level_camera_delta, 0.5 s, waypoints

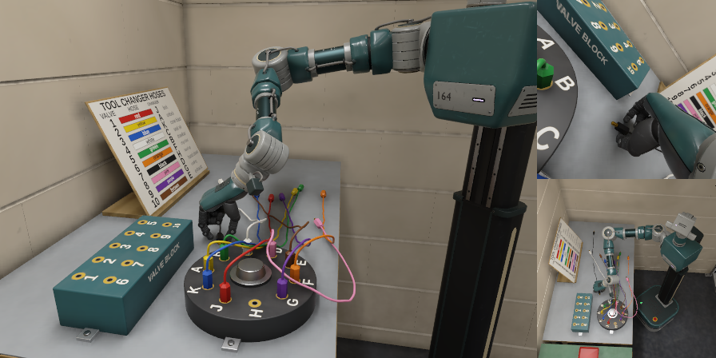R -108 388 754, 0 99 14, -100 -1 1, 13, tips 15 26 124, 15 67 125, 7 42 71, -9 40 62, -22 40 55. Base. Camera 404, 0 32 95, 100 -1 0

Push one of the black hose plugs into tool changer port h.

R500457500500500500501t500500500i500500500m500501503r499501504l501499504 B500500500
